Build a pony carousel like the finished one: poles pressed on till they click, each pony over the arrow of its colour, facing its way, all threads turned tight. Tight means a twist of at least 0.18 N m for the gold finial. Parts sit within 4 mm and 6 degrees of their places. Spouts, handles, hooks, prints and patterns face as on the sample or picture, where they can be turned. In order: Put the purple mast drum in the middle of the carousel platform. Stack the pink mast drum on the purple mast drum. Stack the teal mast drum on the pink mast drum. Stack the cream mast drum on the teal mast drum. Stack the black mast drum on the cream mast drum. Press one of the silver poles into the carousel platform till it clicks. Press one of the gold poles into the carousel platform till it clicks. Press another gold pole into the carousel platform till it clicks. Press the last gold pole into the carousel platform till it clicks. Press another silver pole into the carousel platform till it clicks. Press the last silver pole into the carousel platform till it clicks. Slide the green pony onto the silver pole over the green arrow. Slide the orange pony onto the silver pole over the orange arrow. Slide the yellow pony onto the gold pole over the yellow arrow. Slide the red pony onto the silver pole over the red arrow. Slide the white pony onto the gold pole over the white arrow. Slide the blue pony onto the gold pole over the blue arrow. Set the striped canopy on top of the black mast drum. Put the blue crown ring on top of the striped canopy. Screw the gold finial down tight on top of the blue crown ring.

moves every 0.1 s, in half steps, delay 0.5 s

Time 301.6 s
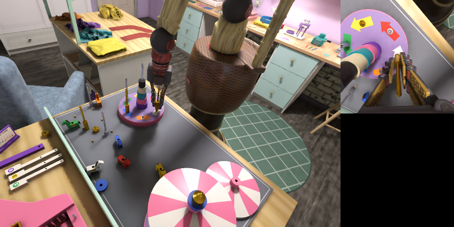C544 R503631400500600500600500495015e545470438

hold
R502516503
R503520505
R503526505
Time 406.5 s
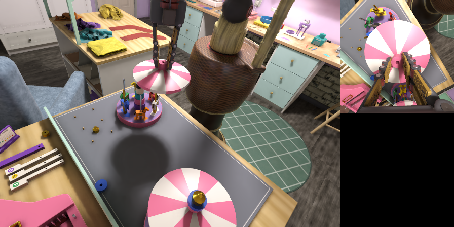C544 R504572385501600500599499512029e568447456

R438500568
R443500559
R459502543
R476506529
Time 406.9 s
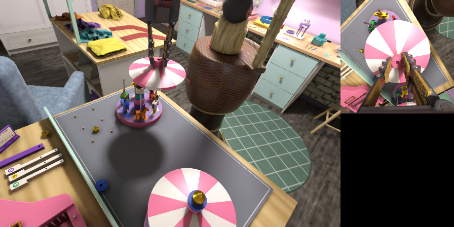C544 R499572390501600499599499512029e567447457

R491516516
R502522506
R504516502
hold
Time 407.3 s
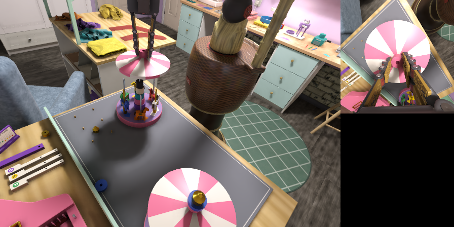C544 R485572403501600499599499512029e563447460

hold
R504520502
R504544502
R504564502
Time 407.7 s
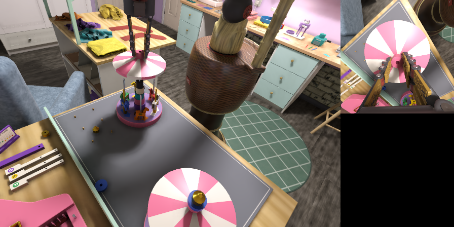C544 R483576406500600500599500512029e560448460

R502588503
R502590503502500499500
R502540503
R508516504
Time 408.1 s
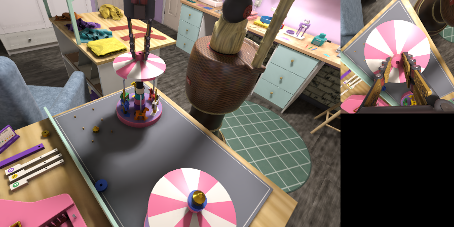C544 R483577406500600500599500512029e560449460

R506510505
hold
R501504502
hold
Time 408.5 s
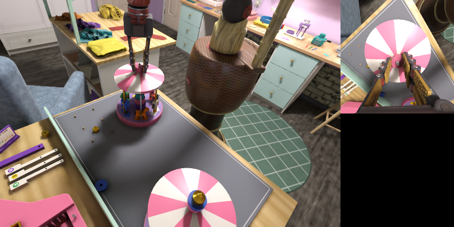C544 R482591405501600500599499512028e554453455

hold
R504498502500500500515
hold
hold
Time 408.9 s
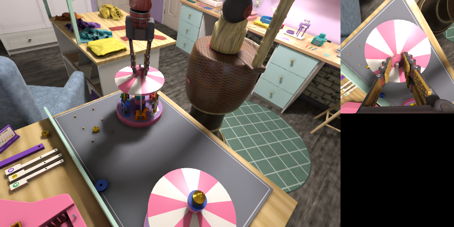C544 R483593406500600500599500512028e553454455

hold
hold
hold
hold
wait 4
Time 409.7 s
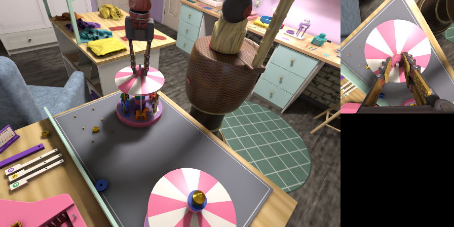C544 R483593406500600500599500512028e553454454

hold
R501494502
R502472499
R500446493498502501508
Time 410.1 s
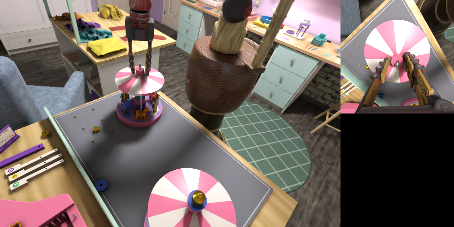C544 R483593406500600500599500512044e553454454

R496422469498508501500
R489414442500514500500
R480432409502522499500
R476462385502528499500
R474486375500530500500
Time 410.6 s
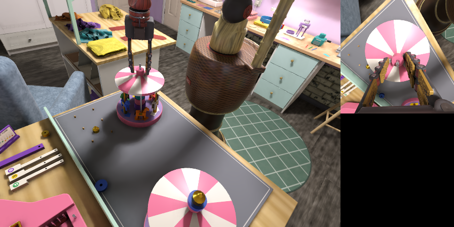C544 R483591405500600500599500512044e554453455

R475498376498530501500
R476502378498530501500
R476500378497530499500
R478502377497530499500
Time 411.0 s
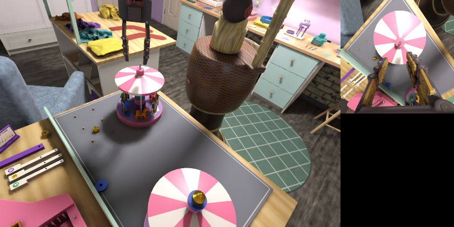C544 R480575394500600500600500501052e556451453

R476504378498530501500
R476508378498530501500
R477512379498530501500
R482528393498528501500
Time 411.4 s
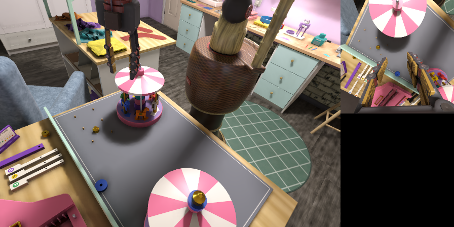C544 R475573370500600501598500482052e547459438

R485548408498524501500
R489570432498518501500
R494586453498512501500
R498594477497508502500
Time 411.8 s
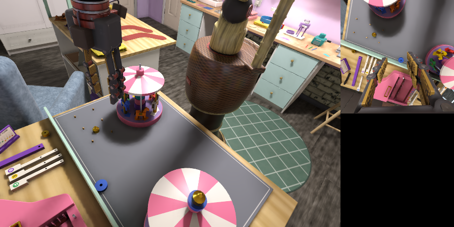C544 R468572339500600501591500458051e539473420

R502596492
R503594501
R503594505
R503596505
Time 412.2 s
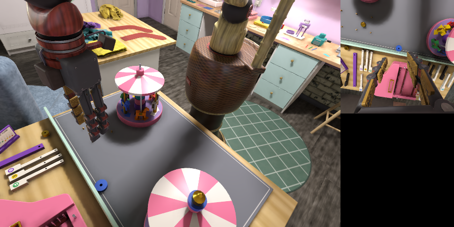C544 R464581318501600501582500443051e532493404

R503594505
R503590505
R505582507
R503564505
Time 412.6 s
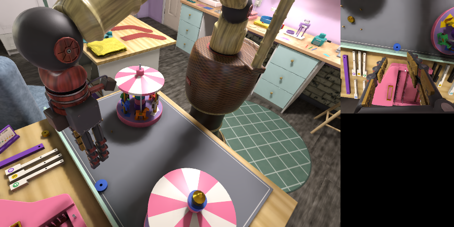C544 R463601313500600500580500440051e529505399

R503544505
R503526505
R505518504
R505508504
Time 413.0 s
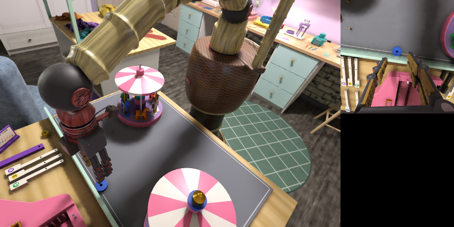C544 R463621313500600500580500440052e527515396

hold
hold
R502514503500502500500
R502534503
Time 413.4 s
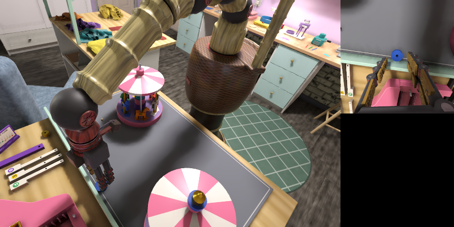C544 R463632314500600500580500440052e526521395

R502540503
R502528503498500501480
R505520507
R502508503
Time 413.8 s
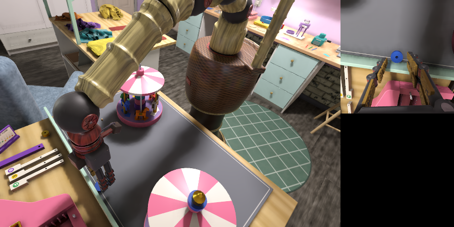C544 R464634314500600500580500440052e526522395

R501496502
hold
hold
hold
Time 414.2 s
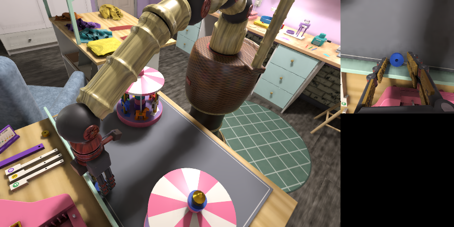C544 R463642314501600501580500440051e525528394

hold
hold
R503480505
R512468511498500501492
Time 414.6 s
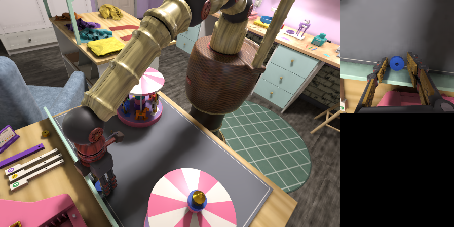C544 R464645314500600500580500440048e525530394

R512452511
R510438508
R505408504
R502386503
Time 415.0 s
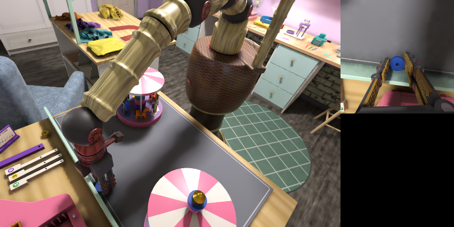C544 R464645314501600500580500440037e525530393

R501374502
R501374502
R502372503
R505372507
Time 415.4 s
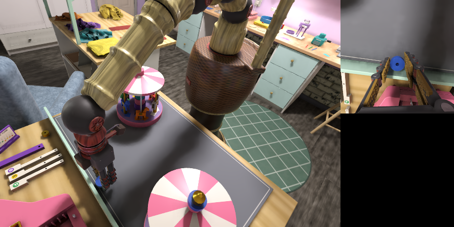C544 R465636315500600499580500440037e527520396

R506376520502496499500
R510382539502492499500
R513404564500486500500
R518426585500480500500
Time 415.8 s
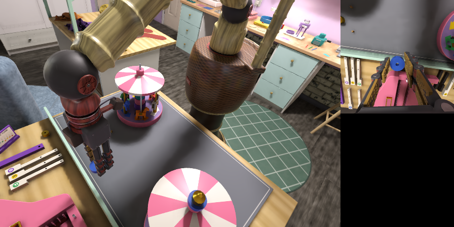C544 R465611315500600499580500440037e529505399

R521456604502474499500
R524476615502472499500
R524492622502472499500
R525496624501472502500
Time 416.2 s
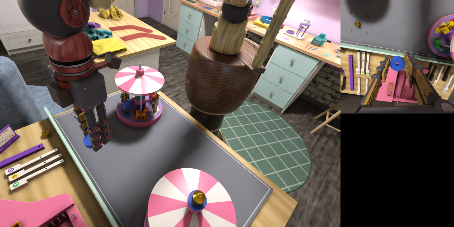C544 R466585320500600500582500442037e533490405

R525498624503470501500
R528500624502470499500
R528500624502470499500
R526500625502470499500
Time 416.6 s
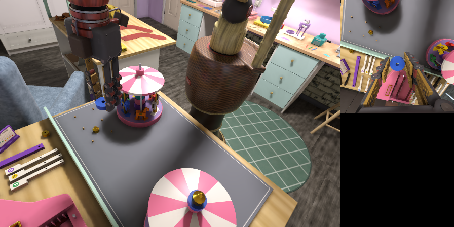C544 R470574341500600499591500458037e540471421

R524500622503472501500
R523504618503474501500
R523510603502476499500
R519516587502478499500
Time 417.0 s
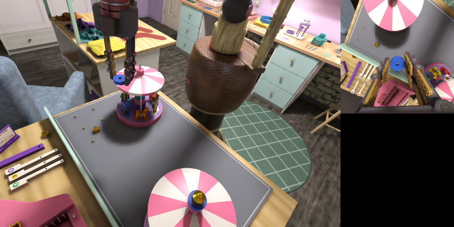C544 R475574367500600499598500479037e548459439

R513520561503486501500
R509522538503492501500
R505520518
R504516509500498500500
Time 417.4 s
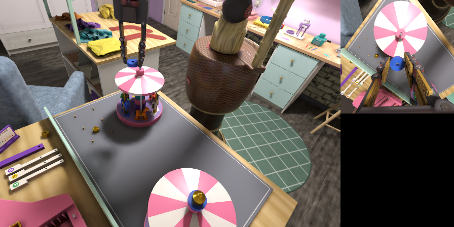C544 R480575393500600499600500500037e556451454

R503508505
R502502503
hold
hold
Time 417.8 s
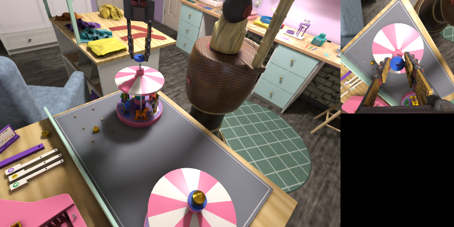C544 R483579407500600500599500511037e559450460

R504504502
R504510502
R504516502
R502520503
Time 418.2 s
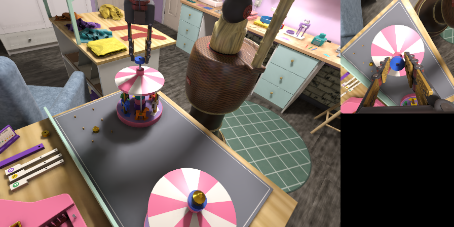C544 R483581408500600500599500512037e559450459

R502524503
R504526502
R504522502
R504516502
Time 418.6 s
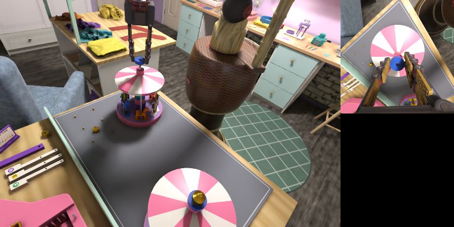C544 R483582408500600500599500512037e558450459

hold
R502502503
hold
hold
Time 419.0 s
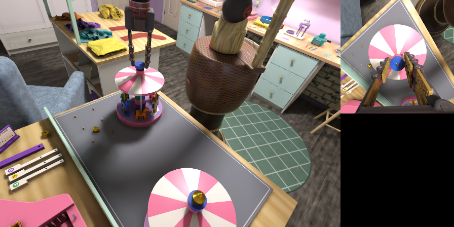C544 R483588408500600500599500512037e556452458

R502500503500500500514
hold
hold
hold
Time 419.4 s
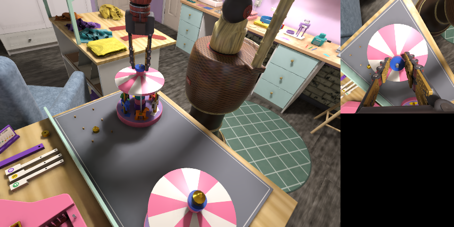C544 R483590408500600500599500512037e555452457

R503500501
hold
R501484502
R501460502500498500500
R489432491500488500487
R472412473500472500500e460516477
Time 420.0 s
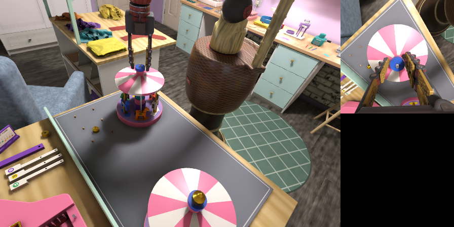C544 R483590408500600500599500512047e555452457

R447418452500452500500e436528457
R426444432500432500500e406544434
R411470421500420500500e384560417
R409490417500416500500e378576412
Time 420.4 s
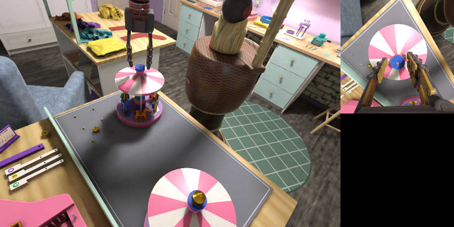C544 R483588408500600500599500512051e557451458

R414508421498418501500e378588412
R420522427497422502500e379600414
R431542436497430502500
R443564447498444501500
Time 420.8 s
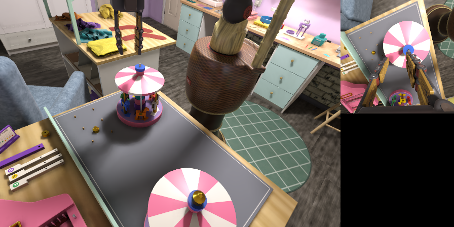C544 R472570398500600500589500545041e553452455

R459582463498460501500
R475592478497474502500
R489592491497486502500
R497592499
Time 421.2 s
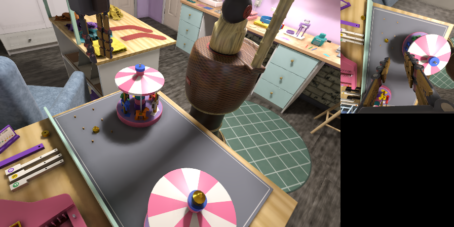C544 R453570380501600500548499588038e537462442

R502594503499498503500
R503594505
R504592502
R502590503
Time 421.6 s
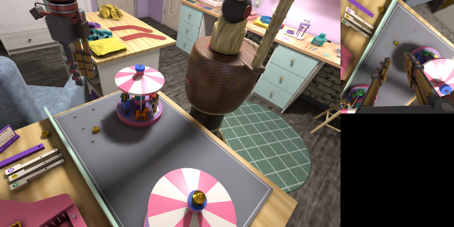C544 R443586370501600500518499598038e526475433

R505588504
R505584504
R501570502
R502554503
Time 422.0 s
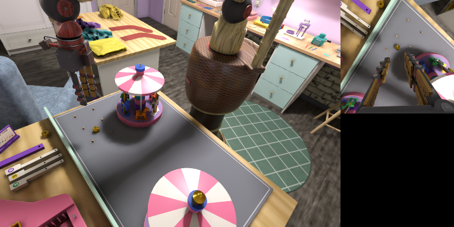C544 R442606370500600500515500599038e521484429

R502536503
R502522503
R504512502
hold
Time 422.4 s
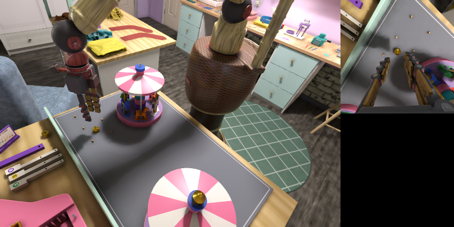C544 R442625370500600500515500599038e516494425

hold
hold
R501504502500486500500
R502514503500472500500
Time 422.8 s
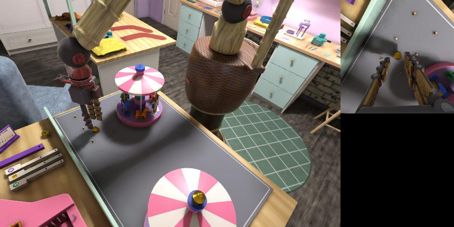C544 R442634370500600500515500599038e514499424

R502526503500470500500
R502532503498474501500
R502532503
R502524503500496500480
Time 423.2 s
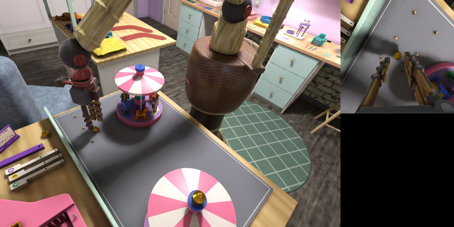C544 R442635370500600500514500599038e514500424

R501516502
R501512502
hold
hold
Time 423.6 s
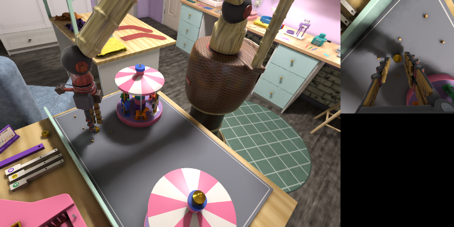C544 R442641370500600500493500600038e513503423

hold
hold
hold
hold
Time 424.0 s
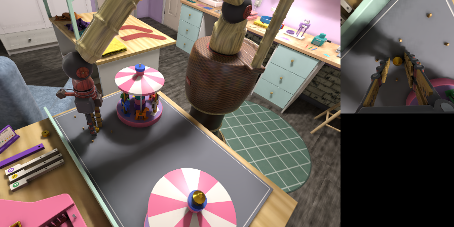C544 R442644370500600500493500600038e512506422

R504474502498500501492
R502444503
R501408502500500500500
R501388502
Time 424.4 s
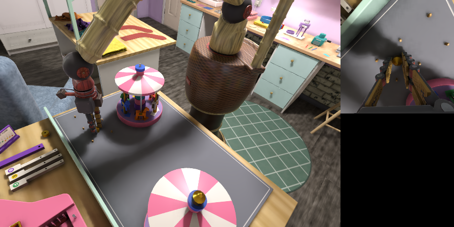C544 R442644370500600500493500600024e512506422

R500376500
R501374502
R501374502
R502372503
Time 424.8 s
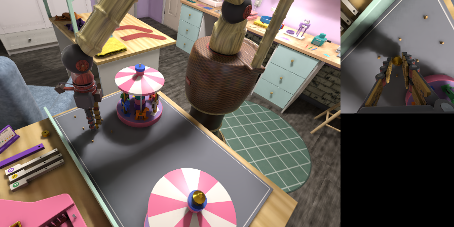C544 R442636370499600499493501600024e513502423

R514374512502498499500
R530382526500496500500
R554400546500492500500
R573424564501488497500
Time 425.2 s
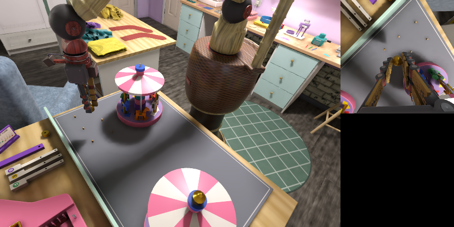C544 R442614370500600499493500600024e519487428

R586454574501486497500
R589478579502486499500
R592496580502486499500
R590500577502486499500
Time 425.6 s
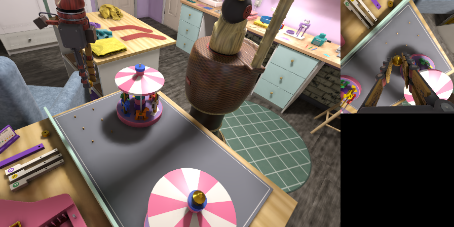C544 R446585374499600499491501600024e528473434

R581504568502488499500
R566508556503490498500
R547510540502492496500
R531512527501494497500
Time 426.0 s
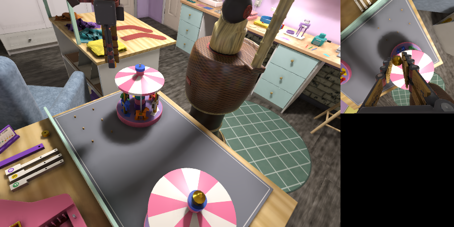C544 R462577388499600499482501598024e544458447

R519512516
R511510509
R506506505
hold
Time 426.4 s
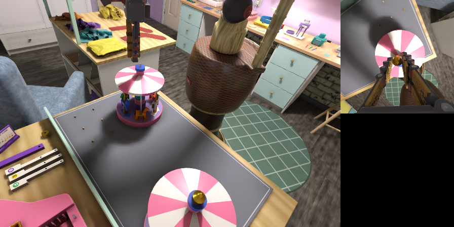C544 R480578403499600500473500596024e557451457

hold
R502500503
R503504501
R503510501
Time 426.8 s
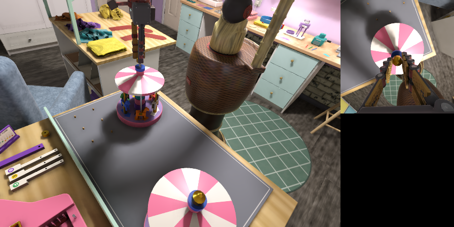C544 R483581406500600500471500596024e559451459

R503512501
R504512502
R504510502
R502508503
R502508503
R502508503
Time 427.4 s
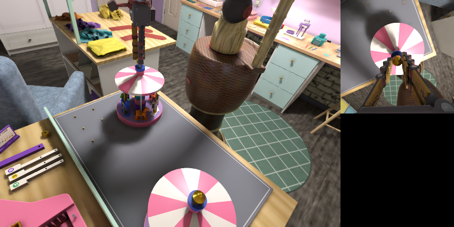C544 R483582406500600500471500596024e558451459

R504508502
R502502503
hold
hold
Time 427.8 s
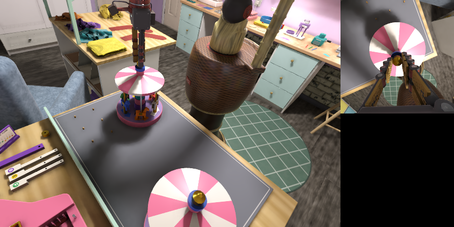C544 R483584406500600500471500596024e557452458

hold
hold
hold
R504500502500532500500
